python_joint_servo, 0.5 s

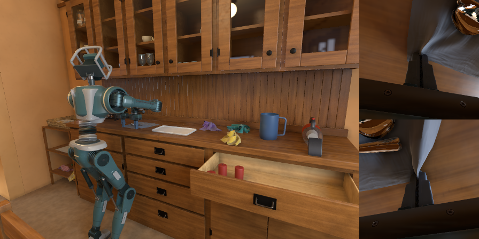R joints 76 17 -88 101 -104 90 83, 397 -7 198, 0 0 -100, 1 -100 0, 2. L joints 94 43 -110 117 84 -73 -97, 391 155 198, 1 0 -100, 16 -99 0, 2. Torso joints 432. Base. Camera -770 -1289 599, 80 56 -20, 57 -82 -3
right.servo_j([1.328, 0.304, -1.541, 1.762, -1.809, 1.571, 1.446])
right.gripper.move(0.002)
left.servo_j([1.647, 0.747, -1.920, 2.034, 1.474, -1.274, -1.688])
left.gripper.move(0.002)
torso.move(0.432)
base.move(0.000, 0.000, 0.000)

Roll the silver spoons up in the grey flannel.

right.servo_j([1.324, 0.307, -1.546, 1.779, -1.813, 1.572, 1.461])
right.gripper.move(0.003)
left.servo_j([1.645, 0.753, -1.924, 2.051, 1.471, -1.277, -1.691])
left.gripper.move(0.003)
